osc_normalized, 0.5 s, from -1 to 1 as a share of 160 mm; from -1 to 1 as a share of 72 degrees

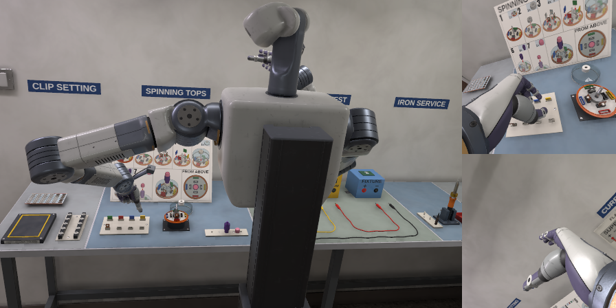R 570 -32 1430, 50 86 11, 86 -51 8, 96, tips 15 -12 123, 21 106 124, 4 106 125, -13 107 122, -28 104 102. L 410 380 889, 13 -32 -94, -96 -27 -5, 10, tips 15 -29 125, 15 -64 125, 7 -44 74, -10 -40 66, -21 -39 59. Base. Camera -884 260 1594, 92 -14 -35, -13 -99 8

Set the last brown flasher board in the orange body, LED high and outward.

[0.000, 0.000, 0.000, 0.000, 0.000, 0.000, -1.00, 0.000, 0.000, 0.000, 0.000, 0.000, 0.000, 0.000, 0.000, 0.000, 0.000, 0.000, 0.000, 0.000, 0.000, 0.000, -0.110, 0.424, -0.094, -0.023, -0.018, 0.720, 0.79, 0.000, 0.000, 0.000, 0.000, 0.000, 0.000, 0.000, 0.000, 0.000, 0.000, 0.000, 0.000, 0.000, 0.000, 0.000, 0.000, 0.000, 0.000]
